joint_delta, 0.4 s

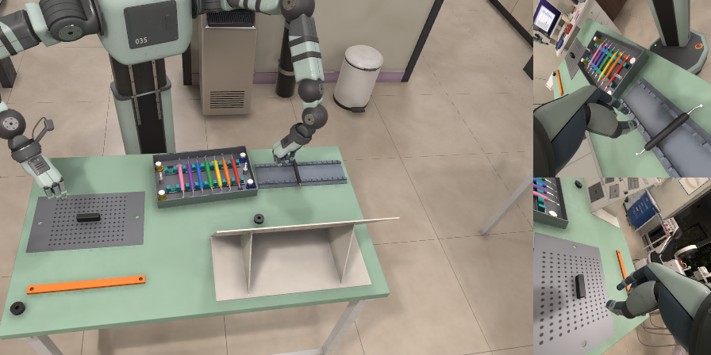R joints 158 102 26 120 60 10 -90, 414 -368 141, 0 0 -100, 94 33 0, 13, tips 12 21 104, 12 58 106, 5 37 62, -8 33 55. L joints 112 26 20 78 13 -48 -131, 514 252 84, 7 23 -97, 32 92 24, 7, tips 13 -25 105, 13 -53 105, 5 -37 62, -8 -34 55. Torso joints 833. Base. Camera 1203 -308 1048, -52 38 -77, 48 87 11

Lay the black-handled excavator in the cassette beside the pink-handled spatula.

R499501502500501500499499t500500500i500500500m500500500r500500499 L423503474374461444464499t500500500i500499500m500501499r500500500 B500500500
